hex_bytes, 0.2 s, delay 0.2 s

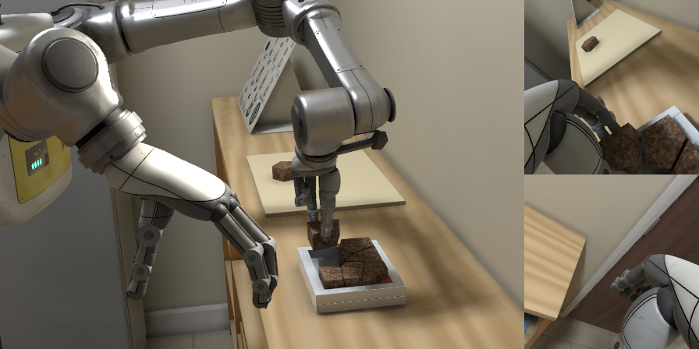R -80 337 740, 0 100 0, 99 0 -14, 104, tips 9 -10 133, 25 112 135, 7 113 135, -11 113 131. L 69 491 1284, 1 100 0, 13 0 -99, 45, tips 13 -19 134, 26 -80 135, 7 -80 135, -11 -47 60. Base. Camera 1427, -2 30 95, 100 6 0

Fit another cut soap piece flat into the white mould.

800800800800800800000800800800800800800800800800800800800811805865800800800B667FA8007F4800800800800800800800800800800800800
